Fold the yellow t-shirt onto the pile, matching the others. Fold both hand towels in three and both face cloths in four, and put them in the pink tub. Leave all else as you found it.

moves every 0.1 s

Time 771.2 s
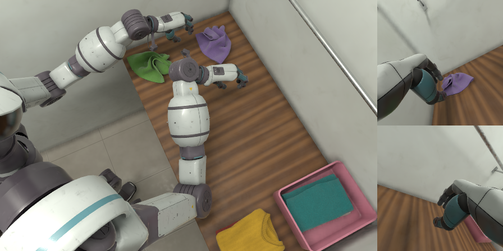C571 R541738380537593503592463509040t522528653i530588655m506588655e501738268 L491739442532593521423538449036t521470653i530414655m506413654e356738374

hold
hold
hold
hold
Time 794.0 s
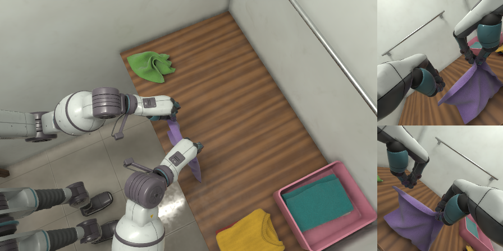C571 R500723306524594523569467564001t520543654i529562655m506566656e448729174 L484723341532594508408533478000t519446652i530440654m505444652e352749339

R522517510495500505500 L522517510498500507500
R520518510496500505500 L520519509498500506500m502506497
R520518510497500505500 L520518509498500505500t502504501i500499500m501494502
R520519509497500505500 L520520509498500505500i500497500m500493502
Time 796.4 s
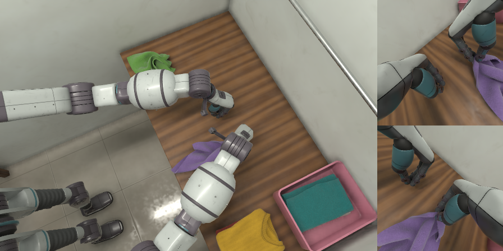C571 R545769327483598494571516569001t520541654i530561654m506565655e470715220 L529769362485598489404483479000t520449651i531436655m506436654e399723357

R518510508496500504500 L518511509498500505500
R518510508496500505500t505537485 L518510509498500505500t501498500
R517510509497500504500 L517510509498500504500
R511506505498500502500 L511506506499500502500
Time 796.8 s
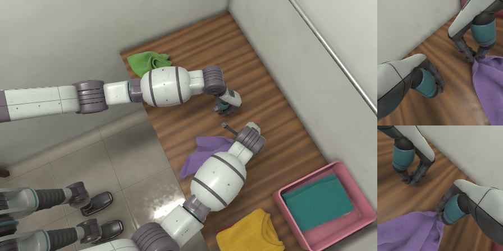C571 R552773330476597490569524568001t520541654i530561654m505564655e474708233 L536773365478597486405476480000t520449652i530436655m506436654e411714355

hold
hold
L499498499
hold
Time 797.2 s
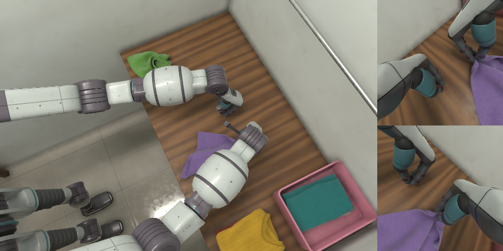C571 R553774331476596489569525568001t520541654i530561654m505564655e474707234 L537774365477596486405475480000t519449652i530436655m506436655e412713354

hold
R500501501
L500500501
R500499501
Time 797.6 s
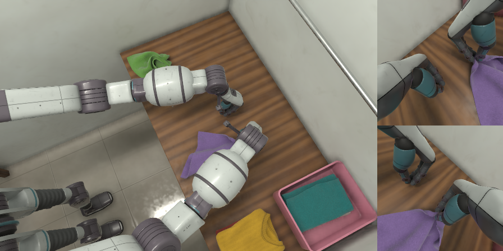C571 R553774331476596489569525568001t520541654i530561654m505564655e474707234 L537774366477596486405475480000t519449652i530436655m506436655e412714354

hold
Li500501500
hold
Rt504533487i499483492m502492495 L499499500501500499500t501501500i500499500m500499500
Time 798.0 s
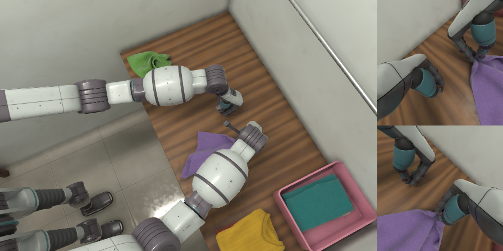C571 R554774331476596489569525568001t520541654i530561654m505564655e474707235 L537774366477596486405475480000t520449652i530435655m506436655e412713354

R501500500500500499500t503515494i500500498m501504498 L496496500502499497500t501510501i500490500m500491500
R501499500501500498500t502495498i501517501m501517500 L494494501502498496500t501520501i501483501m500482500
R501499500501500498500t502487499i502522501m501514499 L494494502503498495500t501521501i500481501m500485500
R502499500501500498500t501483500i501523499m501518500 L495494501503498495500i500485499m500485500
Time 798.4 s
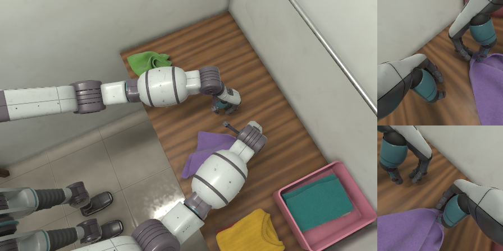C571 R554773332478597490570523568024t522535652i530579655m506579654e474707234 L535772366484598489405482477029t521468653i531418656m505420654e407718356

R502501500501500498500t500489501i500515499m500511500 L494495500503498495500i499492499
R504501499501500497500t500496501i500505500m500506501 L493495499502497496500t501502500i499497499
R506501499502500496500t500500501 L491497496502495497500
R509501499503499495500 L489498494502493498500
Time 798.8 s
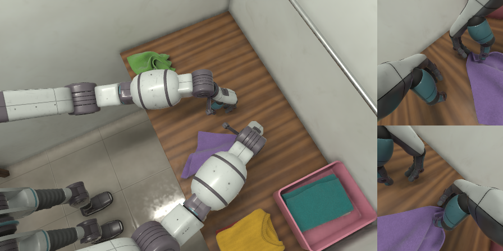C571 R556774332483598492570518569039t522528653i530588655m506587654e473708232 L532770366490599492405488470038t521472653i530413655m505413654e400723356

R509502498502498495500t500501500i500499500 L488499493503492498500
R510501499502498496500 L488498493503492498500
R509501500503499496500 L488498493502492498500
R509501500503499495500 L488498493502492498500
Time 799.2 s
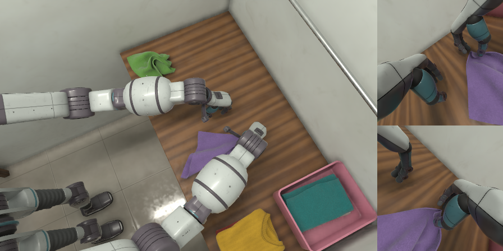C571 R561774331489599495570511571039t522528653i530587655m506587655e473709231 L527769363494600494409493459038t521472653i530413655m505413654e394728354

R509502499502499495500 L489498493503492498500
R510500499502499495500 L489498492503492498500
R510501499502499495500 L489498493502492498500
R509502499502498495500 L488499493502493498500e488508496
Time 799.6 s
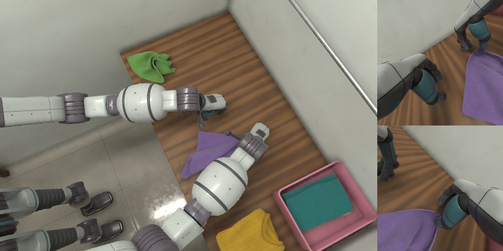C571 R565775331496600498569504572039t522528653i530587655m506587655e473709230 L523768360498600497415497448038t521472653i530413655m505413654e388733351

R509501499503498496500 L488499493503493498500
R508499499503496497500 L490499492502491498500e493505496
R504497498502491498500 L494500489501488499500e499501499
R502493497501487498500 L496500487501487500500e505497502
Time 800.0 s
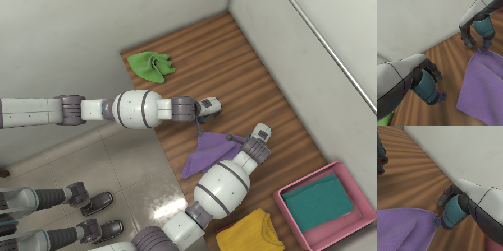C571 R568774331500600501562499579039t522528653i530587655m506587655e474709229 L519768356501600500423501436039t522472653i530413655m505413654e385735350

R501493496501486499500 L497500486500487501500e507495503
R500493497501486500500 L497501486500487501500e508494503
R500493497501486500500 L497501486500487501500e510494503
R500493497501486500500 L497501486500487500500e510496498
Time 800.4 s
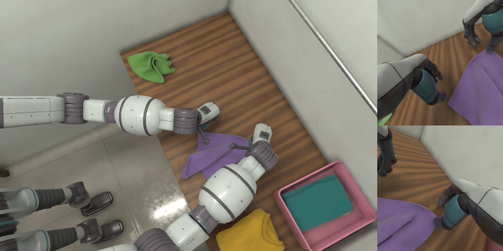C571 R568771329501600502544498590039t522528653i530587655m506587655e476706227 L518768350501600500437500422039t522472653i530413655m505413654e388733351

R501493497501486500500 L497501486500487500500e509500489
R501491498501486500500 L497500486500487501500e509502483
R500492497501486501500 L497500486500487501500
R499496497501489501500 L497501488500490501500
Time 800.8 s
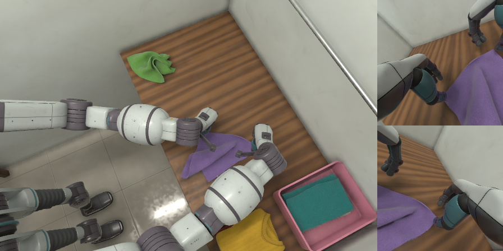C571 R568768328501600503527497596039t522528653i530587655m506587655e478703229 L517768345501600500451500413039t522472653i530413655m505413654e391734346

R501496499
hold
hold
L500500500500500500500
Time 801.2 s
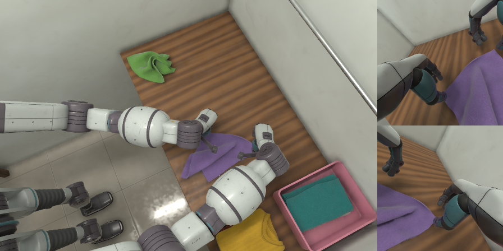C571 R568767328501600504523496597039t522528653i530587655m506587655e479701230 L516768344500600500455500411039t522472653i530413655m505413654e392734344

hold
hold
R500500499
hold
R500500499
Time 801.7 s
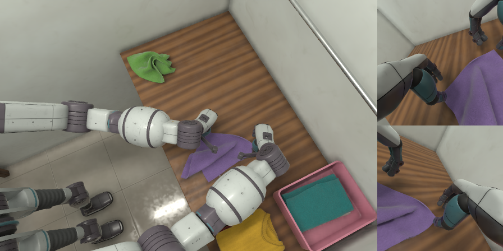C571 R568767328501600504523496597039t522528653i530587655m506587655e479701229 L516768344500600500455500411039t522472653i530413655m505413654e392734343

hold
hold
R497506501499501500500 L499506498500498500500
R495513502498503500500 L499512496500496500500
R493517502498505500500 L498516494500496500500
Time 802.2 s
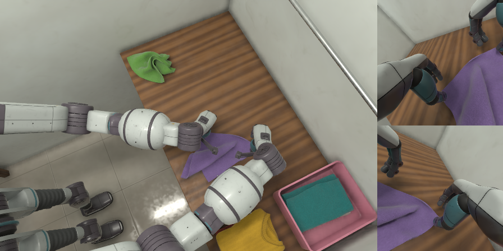C571 R566771328500600502526498597038t522528653i530587655m506587655e478703230 L516772343500600500458500409039t522472653i530413655m505413654e392735342

R494515502498505500500 L499514495500496500500
R495514502498505500500 L499514495500496500500
R494515502499504501500 L499513495500497500500
R496513500499503500500 L499511497500498500500
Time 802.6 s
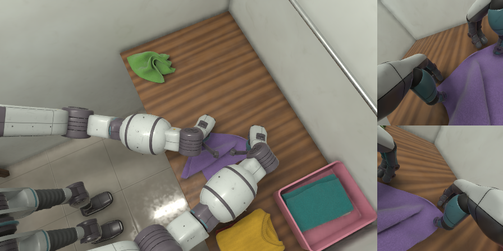C571 R564777329500600500532500595038t522528653i530587655m506587655e476706230 L515778341500600499462499407039t522472653i530413655m505413654e392736338

R499508500 L499508499
R500505500500500500500 L500505500
R500505500 L500505500
R500504500 L500504500
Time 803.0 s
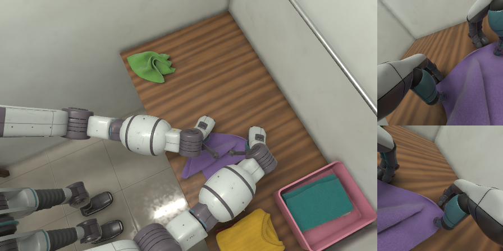C571 R564779329500600500532500595039t521528653i530587655m506587655e475706231 L515780341500600499463499407038t521472653i530413655m505413654e392736337

hold
Lt500499500
hold
Rt500502500i500497500m500498500 L500502500t500498500i500502500m500502500
R500502499t500505500i500494500m500495500 L500502499t500496500i500505500m500505500
R499502498i500494500 L499502498
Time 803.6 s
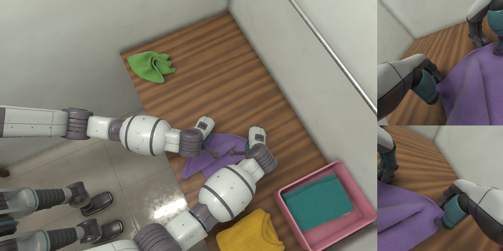C571 R564779328500600499532501595033t521530653i530583655m506584655e475706231 L515780340500600499463499407033t521469653i530416655m505416654e392736337

R499502498t500505500i500494500m500495500 L499502498t500496500i500505500m500505500
R500502498t500505500i500494500m500495500 L499502498t500497500i500505500m500505500
R500502498t500505500i500494500m500495500 L500502498t500497500i500505500m500505500
R500502498t500505500i500494500m500495500 L500502498t500497500i500505500m500505500
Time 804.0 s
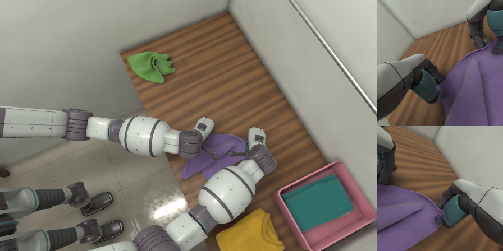C571 R563779327500600499532501595022t521535653i530576655m506578655e475707229 L515780339500600499463499407023t521465653i530422655m505422655e391737337

R499502497t500505500i500494500m500495500 L499502498i500505500m500505500
R499502497t500506500i500493500m500495500 L499502497t500497501i500505500m500505500
R499502497500500500500t500506500i500493500m500495500 L499502497t500497501i500506500m500505500e500500502
R500502497t500506500i500493500m500495500 L499502498t500497501i500506500m500505500
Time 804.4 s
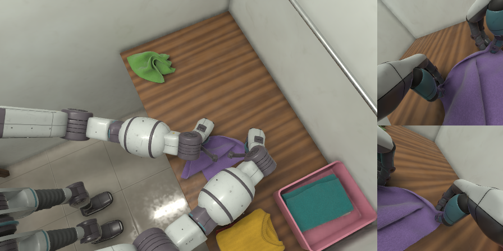C571 R563779326500600499532501595010t521540654i530569656m506572655e475708228 L514780338500600499463499407012t521460653i530428655m505428655e391737337

R500503497t500506500i500493499m500495500 L499502498t500496500i500506500m500506500
R499503497t500506500i500492499m500495500 L499502497t500495500i500506500m500506500
R499503497t500507500m500495500 L499502497t500495500i500506500m500506500
R499503497t500508499m500494500 L499502498t500495500i500507499m500506499
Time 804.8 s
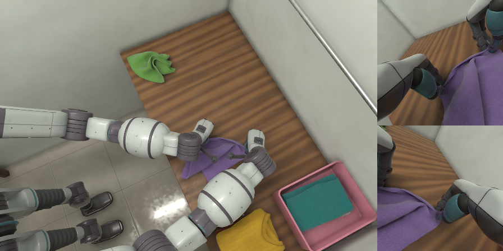C571 R563779325500600499532501595000t521545654i531565656m506566655e475708226 L514779337500600499463500407002t522456654i530434656m505434655e391737337

R500503497t501503499i499497499m500494499 L499503498t500494500m500507499
Rt501510497i499492497m500497498 L499503498t500494500i500504499
R500503498t502522493i499484494m500494496 Lt500492498i500508498m501503499
Rt504533487i498477490m501491494 Lt501480492i499518493m501507496
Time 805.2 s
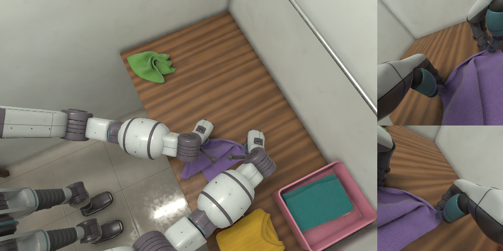C571 R562779324500600499532501595000t521547654i531565655m506565655e475709225 L514779337500600499463500407000t522454654i530435656m506438655e391737336

Rt505536485i498475489m501489494 Lt503468487i498525490m502512494
Lt503465485i498525489m501512494
hold
hold
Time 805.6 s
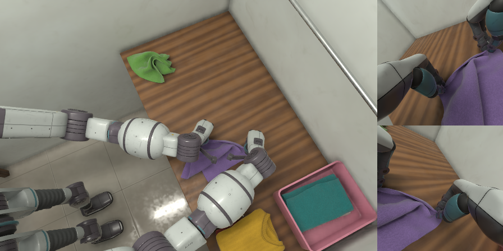C571 R562779324500600499532501595000t520548654i530564655m506565655e475709225 L514779336500600499463500407000t522454654i530438655m506444653e391737336

hold
R498493498502500499500 L499494501501501500500
R496484497503499499500e500503481 L498485501503503499500
R495478496504499499500e501502478 L498478502504504498500m501504498
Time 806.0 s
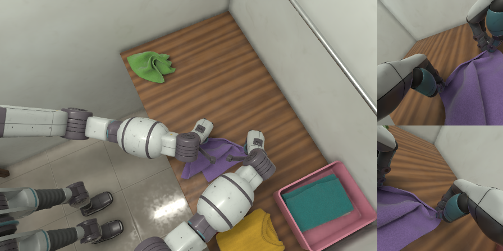C571 R562775324501600502532498595000t520548654i530564655m506565655e474710221 L513775337501600502460502408000t520448652i530441654m506445652e390738337

R494476497505499499500 L498476501504504498500i498519491
R493480496505500499500 L497479503504504499500m501505497
R494482497504501499500 L497482503504504499500
R496488498 L498488502
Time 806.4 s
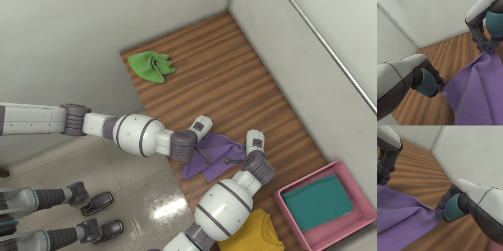C571 R559766323503600508532491594000t520548654i530564655m506565655e474711213 L512766338504600508455509411000t520448652i531441654m506444652e389737341

L499497500501501500500t502500500i499496500m500492502
hold
Lt502497500i499500499m500494502
L500500500t503481492i499513494m500502499
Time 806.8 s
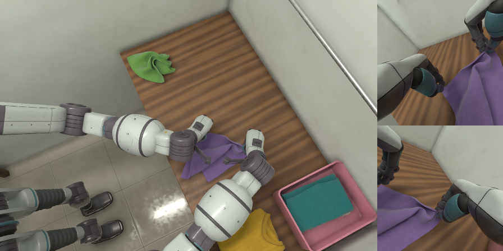C571 R559765323503600508532491594000t520548654i530564655m506565655e474712212 L512766338504600508455509411000t520448652i531436655m506438653e389737342

Lt502489495i499509496m500501499
R500501501 L499500499t501498499i499503499m500499501
R500501501 Lt501503500i499500500m500497501
hold
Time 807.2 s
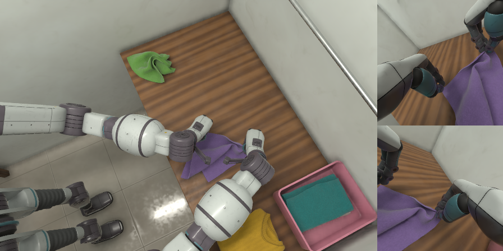C571 R559766323503600508532491594000t520548654i530564655m506565655e474712212 L512766338504600508455509411000t520448652i530436655m506437653e389737342

Li501500500
hold
L500500500t501500500
R501504501499500500500 Lt501503501i500498501m500498501
R504510503497500501500 L501501500499499500500t501513502i501487502m500487502
R506514505495500502500 L501502501t500525501i500476501m500475501
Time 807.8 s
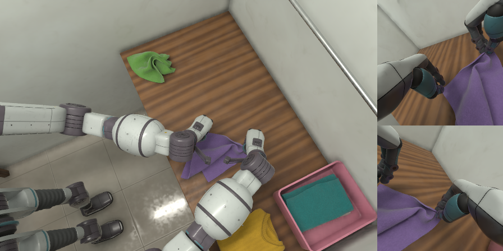C571 R560767323502600506532493594000t520548654i530564655m506565655e474711214 L512766338504600508456509411001t520453653i532432656m505432655e389737341

R506515506494500502500 L501502501499499501500t500526500i499475499
R506514506493500502500 L501502501499499501500t500517500i498482499m500485499
R506514506493500502500 L501502501m500492499
R505511504495500501500 L501502501499499500500
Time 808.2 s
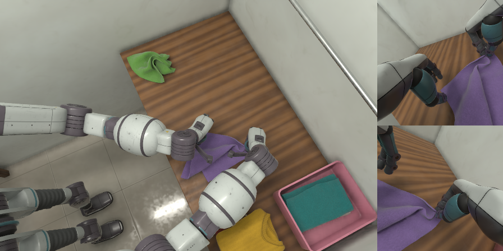C571 R562774325499600497532503595000t520548654i530564655m506565655e476706225 L513767338503600506457507410049t520478653i530407655m505409654e390737341

R502506502 Lt501500500
Li500501499
hold
hold
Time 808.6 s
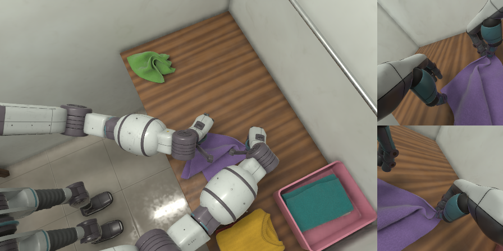C571 R563775326498600495532505595000t520548654i530564655m506565655e477705227 L513767338503600506457507410050t521478653i530407654m505407654e390736341

R500501501t505533485 L500501500
R501501503t504520491i499489495m500498497 L501502501
R502501503t502494498i500512500m499513499 L501502501499499501500
R502501503t501477500i500522500m500520500 L501501501
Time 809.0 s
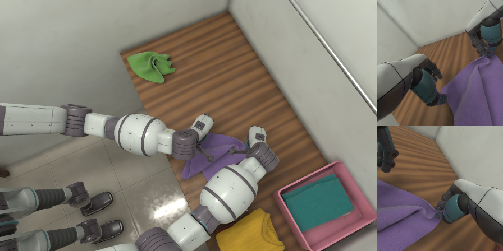C571 R563775327498600495532505595000t520548652i530566655m506568654e477705228 L513767339503600505458506410050t521478653i530407654m505407654e390736340

R501501503t502472501i499526500m500526501 L501501500499499500500
R501500503i500521499m500517501 L501502501499499500500e502498502
R502499505t500491500i500511499m500509500 L501502501
R504499508502500499500t500499500i500504500 L501501502499499501500
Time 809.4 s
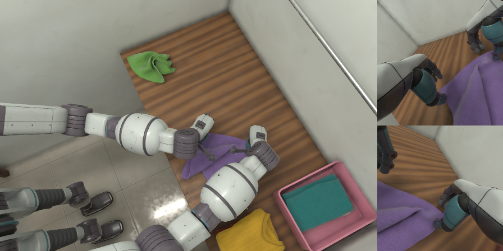C571 R564775328498600496532505595051t522522653i530593654m506592655e477704230 L514768339502600504459505409050t521478653i530407654m505407654e391736341

R504500510 L501502500
R504499509502500499500 L501502501499499500500
R504497510502500499500 L501501501499499500500
R503499507502500499500 L501501501
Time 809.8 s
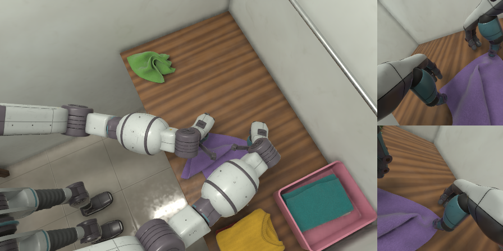C571 R566775332499600499532501595051t522522654i530594655m506593654e477702234 L514769339501600502460503408050t521478653i530407654m505407654e392736340

R501497502 L501501500499499500500
R498494495 L501502501
R497492491 L501502501499499501500
R497492491 L501501501499499501500
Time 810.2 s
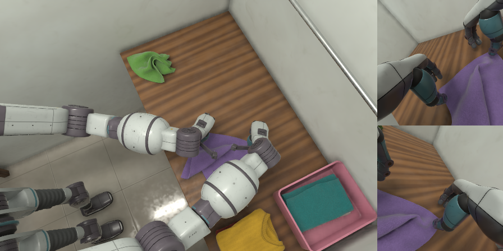C571 R565773332500600500532500595051t522522654i530594655m506593654e477704231 L514769339501600501461502408050t521478653i530407654m505407654e392736340

R497492492 L501501501
R497493493 L501502501499499500500
R498496495
L500500500500499500500
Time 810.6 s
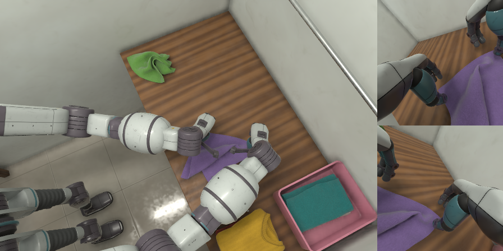C571 R564770328500600500532500595051t522522654i530594655m506593654e477705227 L515770340501600500462500407050t521478653i530407654m505407654e393735339

L500500500
hold
hold
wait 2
R501499500
